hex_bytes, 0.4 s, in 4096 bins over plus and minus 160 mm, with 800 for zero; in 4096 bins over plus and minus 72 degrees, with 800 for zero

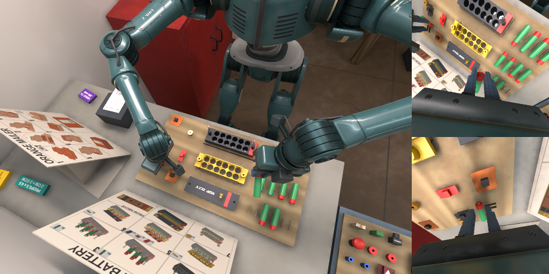R -233 646 230, -25 96 12, -44 0 -90, 24. L 82 531 147, -35 94 1, 93 35 -6, 17. Base. Camera 701, -10 89 44, 99 11 0

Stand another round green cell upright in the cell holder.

800800800800800800C74B1C6DB5D2950A8E50BFFF800800800
